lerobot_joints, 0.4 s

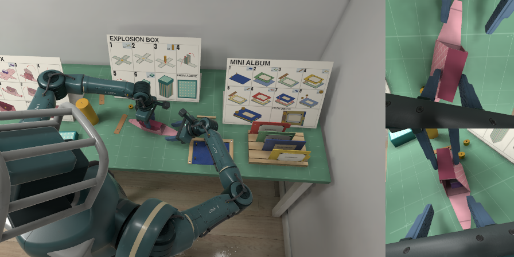R joints 55 30 -68 79 -73 58 -68, 490 -9 48, -8 79 -61, 99 11 0, 63. L joints 90 24 -104 88 -90 76 -20, 488 90 69, 0 1 -100, -99 -10 0, 35. Torso joints 383. Base. Camera -4 -377 1056, 46 24 -85, 43 -90 -3
{"right_j1.pos": 54.6, "right_j2.pos": 30.0, "right_j3.pos": -68.1, "right_j4.pos": 78.8, "right_j5.pos": -72.7, "right_j6.pos": 58.4, "right_j7.pos": -67.9, "right_grip.pos": 57, "left_j1.pos": 89.7, "left_j2.pos": 24.4, "left_j3.pos": -104.3, "left_j4.pos": 87.8, "left_j5.pos": -89.9, "left_j6.pos": 76.0, "left_j7.pos": -20.5, "left_grip.pos": 31, "t1.pos": 383.3, "forward.pos": 0.0, "left.pos": 0.0, "turn_left.pos": 0.0}

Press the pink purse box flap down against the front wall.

{"right_j1.pos": 54.6, "right_j2.pos": 29.9, "right_j3.pos": -68.1, "right_j4.pos": 78.6, "right_j5.pos": -72.7, "right_j6.pos": 58.5, "right_j7.pos": -68.0, "right_grip.pos": 57, "left_j1.pos": 89.1, "left_j2.pos": 23.9, "left_j3.pos": -104.4, "left_j4.pos": 86.1, "left_j5.pos": -89.9, "left_j6.pos": 75.8, "left_j7.pos": -21.6, "left_grip.pos": 30, "t1.pos": 383.0, "forward.pos": 0.1, "left.pos": -0.1, "turn_left.pos": 0.0}
